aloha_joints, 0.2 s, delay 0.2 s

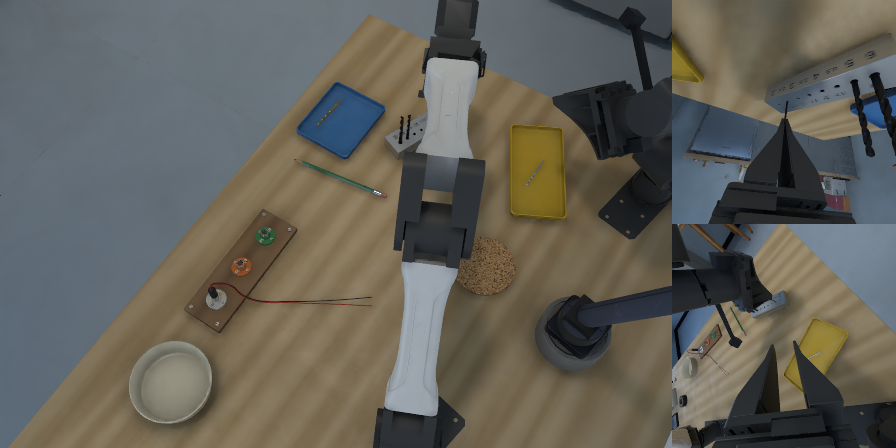R joints 74 -59 142 69 127 -97, 225 -221 171, 68 20 -70, -16 -90 -41, 24. L joints 54 48 55 43 88 -2, 393 -160 62, 31 -47 -83, 84 55 0, 1. Camera -19 452 1018, 35 -30 -89, -70 -71 -4
[0.939, 0.830, 0.961, 0.752, 1.543, -0.042, 0.02, 1.298, -1.035, 2.478, 1.204, 2.216, -1.687, 0.32]

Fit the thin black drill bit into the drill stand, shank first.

[0.939, 0.828, 0.971, 0.738, 1.548, -0.042, 0.00, 1.298, -1.035, 2.478, 1.204, 2.216, -1.687, 0.32]
